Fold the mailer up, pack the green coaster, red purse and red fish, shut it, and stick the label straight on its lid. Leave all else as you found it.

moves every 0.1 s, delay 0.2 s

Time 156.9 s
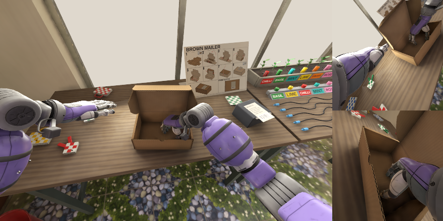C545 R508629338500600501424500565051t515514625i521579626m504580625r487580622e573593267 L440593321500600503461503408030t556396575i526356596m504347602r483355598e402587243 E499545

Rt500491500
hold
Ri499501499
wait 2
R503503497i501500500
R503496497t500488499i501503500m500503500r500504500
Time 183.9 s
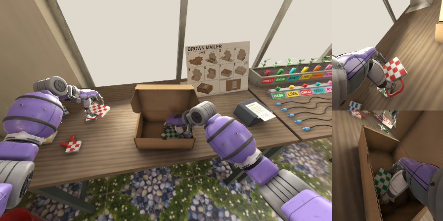C545 R510628340500600500423500564061t515495624i516597626m506545563r490543556e575591268 L416615366500600500468500405040t515490624i514414626m506455563r490457556e412578271 E499545

R503464495500501500500t500498500i499502500r500499505
R504457490500502499500i499502499m500500506r500499506 L501499499
R507457483500502499500t500498500m500500505r500499505 L509494492499498499500
R511459479500503498500m500500504r500499504 L518489484498497498500
R517466474500506498500m500500503r500499502 L527487475498495498500
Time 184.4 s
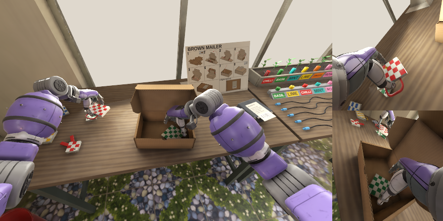C545 R512611336501600500424500565063t515494625i515600625m506543571r490541563e579587271 L417614365500600500469500405040t515490624i514414626m506455563r490457556e412578270 E499545

R524473473500508499500 L532488469499494498500
R533483475501510500500 L536492465501494497500t499487499i502514499
R540493481502512501500 L538496464502494497500
R545502487501513501500 L538498463503495498500
R546506493501514501500e527499466 L537498463504495499500
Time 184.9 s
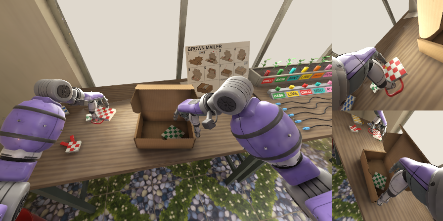C545 R525596324502600502434500575065t515493624i515601625m506543574r490540566e592586263 L433609350504600500478501402040t514490624i515415626m506455563r490457556e411588258 E499545

R542505499499514501500 L537495464504496500500
R537503504497513501500 L538491464502497500500
R528502509497509501500 L539485467501497500500t502487499i501513499
R518502510498505500500 L539484472500497501500
R509501507 L543485482499497501500
